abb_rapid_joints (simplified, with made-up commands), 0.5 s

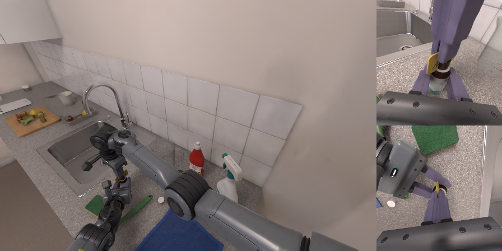R joints 71 -3 3 27 -31 -99 114, 720 -177 116, 0 0 -100, 99 15 0, 1. L joints 79 -7 -125 48 7 -17 -69, 722 -181 55, 73 -59 -34, -62 -78 0, 34. Torso joints 455. Base. Camera 219 -64 693, 54 -59 -60, -74 -67 0
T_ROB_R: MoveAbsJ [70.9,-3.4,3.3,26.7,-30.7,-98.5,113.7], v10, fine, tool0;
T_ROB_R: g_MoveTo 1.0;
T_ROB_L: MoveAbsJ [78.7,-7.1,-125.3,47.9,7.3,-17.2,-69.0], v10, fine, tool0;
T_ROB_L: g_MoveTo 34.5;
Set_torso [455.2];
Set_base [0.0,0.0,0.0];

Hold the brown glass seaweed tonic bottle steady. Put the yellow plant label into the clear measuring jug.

T_ROB_R: MoveAbsJ [72.2,-3.6,4.0,26.5,-30.7,-100.1,113.5], v20, fine, tool0;
T_ROB_R: g_MoveTo 0.1;
T_ROB_L: MoveAbsJ [77.6,-8.0,-125.5,45.7,5.6,-15.3,-68.6], v30, fine, tool0;
T_ROB_L: g_MoveTo 0.0;
Set_base [-0.2,0.0,0.0];
